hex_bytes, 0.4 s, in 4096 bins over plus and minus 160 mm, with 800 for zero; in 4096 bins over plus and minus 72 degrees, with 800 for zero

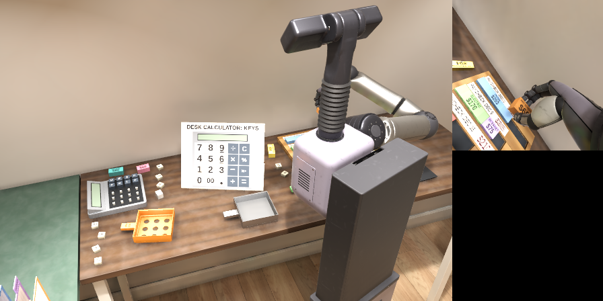R 332 813 1374, -1 100 0, -42 0 91, 21, tips 13 22 105, 20 57 105, 5 56 105, -9 36 47. Base. Camera 995, -3 59 81, 100 5 0

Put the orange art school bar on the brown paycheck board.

5E1750BA58017FD89CEA0800800800800800800800800800800800800800800800
